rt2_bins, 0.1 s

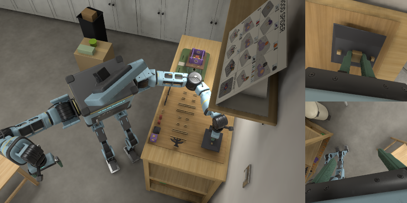R 357 -431 386, 1 1 -100, 0 -100 -1, 110. L 526 526 95, 0 0 -100, 66 -75 0, 23. Base. Camera 989 -181 1634, -49 27 -83, 49 87 -1

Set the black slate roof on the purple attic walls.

0 128 128 128 128 128 128 0 128 125 140 128 128 115 254 128 128 128
